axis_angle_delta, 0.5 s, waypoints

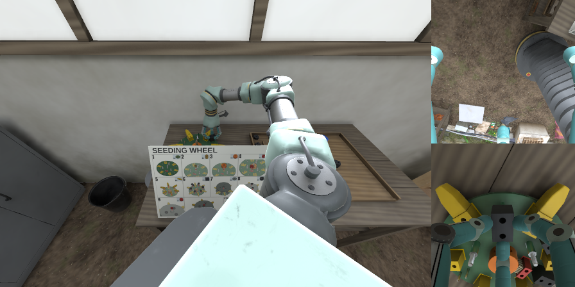R 476 -506 891, 0 0 -100, -64 76 0, 28, tips 0 -23 147, 19 10 147, -19 11 146. L 496 189 1209, 0 0 -100, 0 -100 0, 142, tips 0 82 147, 71 -41 147, -71 -41 147. Base. Head -50 46. Camera 78 -63 1447, 44 -53 -72, -77 -64 0

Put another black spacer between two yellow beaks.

right position: 0.0 0.1 -2.2; rotation: -0.47 0.79 -0.40 0.8; gripper: 1.3; thumb: 0.0 0.6 -0.2; index: -0.6 -0.6 -0.3; middle: 0.5 -0.4 -0.2
left position: 0.0 0.0 0.0; rotation: -0.68 0.74 0.03 0.1
base: 0.0 0.0 0.0
